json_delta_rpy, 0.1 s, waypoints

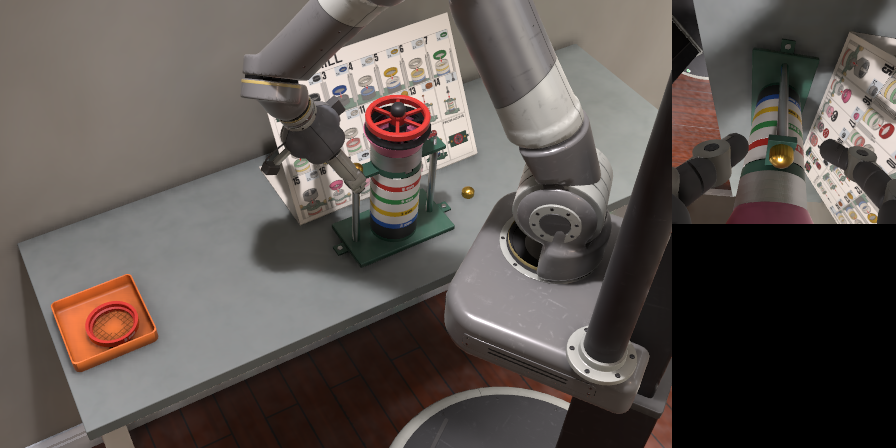R 448 -81 209, -21 -39 -90, 88 -47 0, 65, tips 0 -45 171, 30 125 157, 0 43 174, -30 125 157. Base. Camera -72 879 1235, 33 -60 -73, -88 -47 -2

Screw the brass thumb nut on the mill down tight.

{"arm": {"position": {"x": -1.0, "y": -2.8, "z": -0.1}, "rotation": {"roll": 0.4, "pitch": -0.3, "yaw": 1.5}, "grip": 0.37, "thumb": {"thumb_x": 0.0, "thumb_y": 5.0, "thumb_z": -6.0}, "index": {"index_x": 0.0, "index_y": 1.0, "index_z": -0.2}, "middle": {"middle_x": 0.0, "middle_y": -8.0, "middle_z": -13.0}, "ring": {"ring_x": 0.0, "ring_y": -0.3, "ring_z": 0.9}}, "base": {"forward": -0.5, "left": 0.0, "turn_left": 0.0}}
